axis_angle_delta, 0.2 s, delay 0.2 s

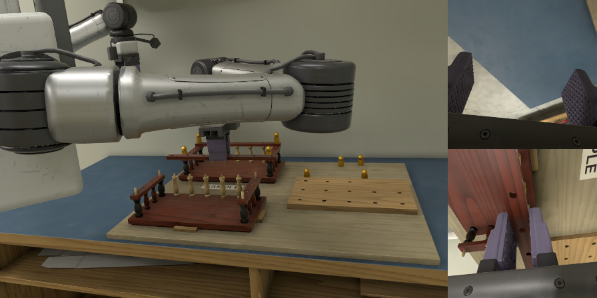R 397 -2 134, 0 0 -100, 70 72 -1, 17. L 321 404 292, 0 0 -100, 0 -100 0, 94. Base. Camera 24 -777 379, 43 86 -26, 88 -46 -8

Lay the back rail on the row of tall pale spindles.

right position: -1.6 3.7 -1.6; rotation: 0.04 -0.12 -0.99 0.4; gripper: 0.0
left position: 0.0 0.0 0.0; rotation: -0.87 -0.50 -0.01 0.1
base: 0.0 0.0 0.0
